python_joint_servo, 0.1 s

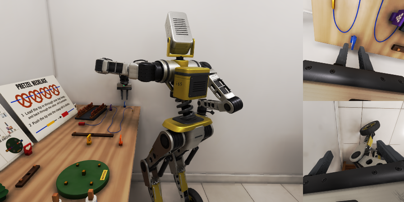R joints -57 0 19 135 15 -80 94, 80 -302 661, 0 -2 -100, -96 30 0, 110. L joints 93 33 -104 89 93 -78 24, 489 150 858, 0 0 -100, 52 86 0, 26. Torso joints 362. Base. Camera -709 678 1208, 80 -53 -27, -54 -84 4
right.servo_j([-1.003, 0.005, 0.329, 2.361, 0.267, -1.391, 1.645])
right.gripper.move(0.110)
left.servo_j([1.622, 0.579, -1.807, 1.545, 1.620, -1.363, 0.415])
left.gripper.move(0.026)
torso.move(0.362)
base.move(0.000, 0.000, 0.000)

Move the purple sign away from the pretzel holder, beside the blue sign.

right.servo_j([-1.000, 0.004, 0.325, 2.350, 0.262, -1.382, 1.644])
left.servo_j([1.648, 0.632, -1.804, 1.584, 1.632, -1.381, 0.389])
torso.move(0.366)
